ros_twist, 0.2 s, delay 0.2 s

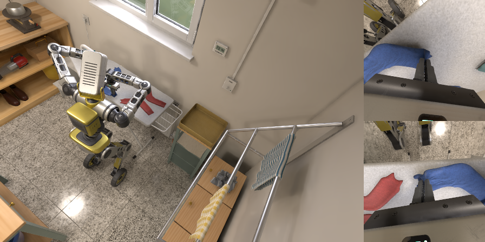R 300 88 926, 0 1 -100, -10 99 0, 4. L 374 273 925, 0 0 -100, 77 64 0, 4. Base. Camera -514 -780 2195, 58 16 -80, 48 -86 18

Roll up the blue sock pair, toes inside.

right_twist: {linear: {x: 0.083, y: -0.012, z: 0.072}, angular: {x: 0.01, y: 0.00, z: 0.13}}
right_gripper: {position: 0.006}
left_twist: {linear: {x: 0.056, y: -0.009, z: 0.073}, angular: {x: 0.00, y: 0.00, z: 0.12}}
left_gripper: {position: 0.006}
cmd_vel: {linear: {x: 0.000, y: 0.000}, angular: {z: 0.00}}
